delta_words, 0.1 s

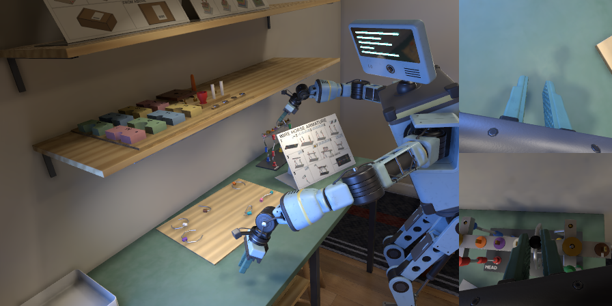R 223 675 1961, -59 77 25, 40 0 92, 15. L -56 842 944, -50 87 -2, -5 -1 100, 21. Base. Camera 916, -5 40 92, 99 12 0

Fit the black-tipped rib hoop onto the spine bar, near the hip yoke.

R right 1 down 3 near 1 close 14 L right 0 B500500500
